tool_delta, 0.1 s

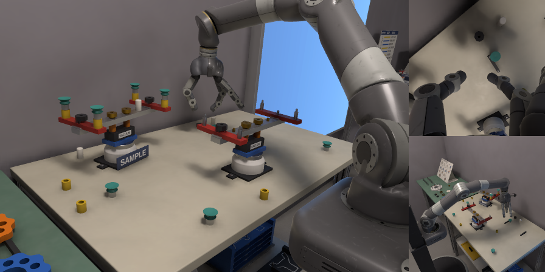R 17 309 1164, -2 99 11, 99 0 15, 44, tips 0 -35 176, 30 125 157, 0 33 178, -30 125 157. Base. Camera 428, 2 34 94, 100 -6 0

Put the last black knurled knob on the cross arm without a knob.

R546501523498504512499t500499500i500501500m500500500r500500500 B500500500
